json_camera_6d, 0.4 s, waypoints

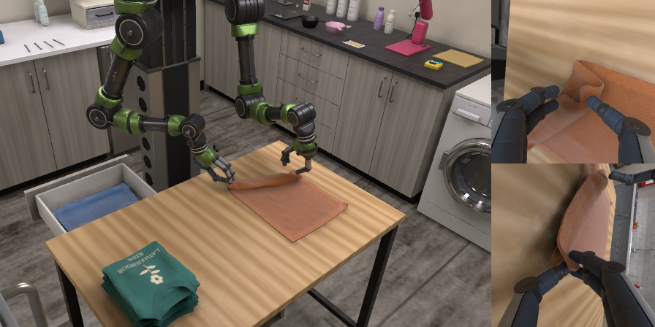R -58 59 1674, 74 67 7, 54 -53 -65, 0, tips 0 -6 143, 12 3 146, -12 2 145. L 176 10 1725, -30 59 75, 74 64 -22, 38, tips 0 28 146, 12 -27 146, -12 -27 147. Base. Camera 1851, 5 -83 -56
{"right": {"position": [-0.058, 0.059, 1.674], "rotation": [0.404, -0.516, 0.755, 0.542, -0.530, -0.652], "gripper": 0.000, "thumb": [0.000, -0.006, 0.143], "index": [0.012, 0.003, 0.146], "middle": [-0.012, 0.002, 0.145]}, "left": {"position": [0.176, 0.010, 1.725], "rotation": [0.608, -0.485, 0.629, 0.736, 0.642, -0.216], "gripper": 0.038, "thumb": [0.000, 0.028, 0.146], "index": [0.012, -0.027, 0.146], "middle": [-0.012, -0.027, 0.147]}, "base": [0.000, 0.000, 0.000]}

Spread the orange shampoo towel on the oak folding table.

{"right": {"position": [-0.058, 0.059, 1.674], "rotation": [0.401, -0.517, 0.756, 0.543, -0.531, -0.651], "gripper": 0.000, "thumb": [0.000, 0.021, 0.126], "index": [0.012, -0.020, 0.132], "middle": [-0.012, -0.018, 0.133]}, "left": {"position": [0.180, -0.026, 1.721], "rotation": [0.579, -0.470, 0.666, 0.791, 0.519, -0.322], "gripper": 0.038, "thumb": [0.000, 0.028, 0.146], "index": [0.012, -0.028, 0.146], "middle": [-0.012, -0.027, 0.147]}, "base": [0.000, 0.000, 0.000]}
